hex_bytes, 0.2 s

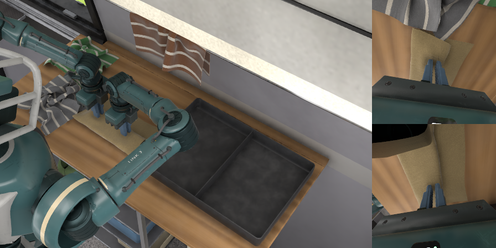R -189 1262 1001, -1 100 0, 61 0 79, 8. L -283 1262 1077, 1 100 0, 61 -1 79, 8. Base. Camera 1290, 0 78 63, 100 0 0

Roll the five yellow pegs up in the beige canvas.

7FE7AA7FE800800800EAA7FE7AE7FE800800800EAF800800800
